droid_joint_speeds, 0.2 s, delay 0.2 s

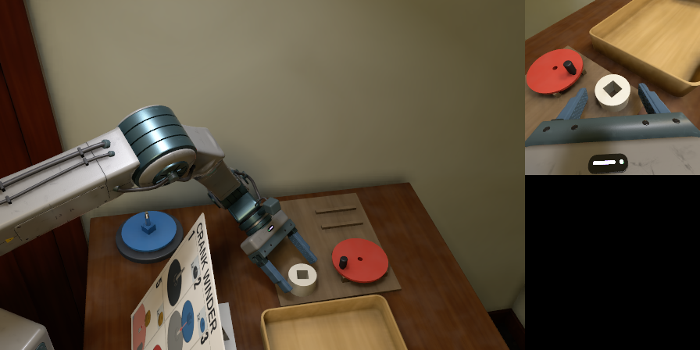R joints 38 76 24 77 -97 72 -36, 551 -405 44, -20 -80 -57, -97 25 0, 84. Torso joints 608. Base. Camera -154 -577 924, 71 26 -65, 37 -93 3

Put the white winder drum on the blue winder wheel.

[0.00, 0.03, -0.01, -0.03, -0.01, -0.02, -0.01, 0.23, 0.000, 0.000, 0.000, 0.00]
